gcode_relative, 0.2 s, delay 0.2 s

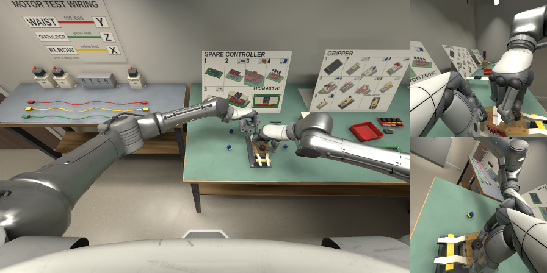R 497 -244 915, 1 2 -100, 54 84 2, 9, tips 17 33 122, 18 68 123, 7 47 72, -11 45 64. L 568 -224 930, -39 -51 -76, -48 82 -31, 0, tips 23 -48 87, 18 -54 135, 7 -47 80, -11 -43 71. Base. Head 0 55. Camera 125 0 1530, 57 0 -82, 0 -100 0

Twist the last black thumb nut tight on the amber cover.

T1 G91 G1 X0.0 Y-0.9 Z0.1 A0.0 B0.0 C-21.6 S0.0
T1 M100 (middle) 0.0 1.0 -1.0
T1 M100 (ring) 0.0 0.6 -1.0
